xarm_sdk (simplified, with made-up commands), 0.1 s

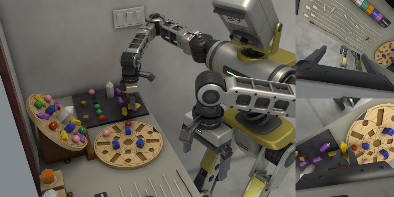R 290 -372 902, -1 1 -100, 51 86 0, 22. L 470 210 1130, 0 0 -100, 0 -100 0, 110. Base. Camera 931 624 1728, -49 -67 -56, -80 60 -3
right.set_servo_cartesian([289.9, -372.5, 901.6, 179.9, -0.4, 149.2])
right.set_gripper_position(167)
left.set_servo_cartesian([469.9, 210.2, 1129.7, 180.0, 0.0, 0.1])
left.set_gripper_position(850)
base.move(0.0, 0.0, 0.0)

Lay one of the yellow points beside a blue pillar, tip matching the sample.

right.set_servo_cartesian([300.1, -353.6, 902.8, 179.9, -0.4, 158.6])
right.set_gripper_position(0)
left.set_servo_cartesian([469.9, 210.3, 1129.6, 180.0, 0.0, 0.1])
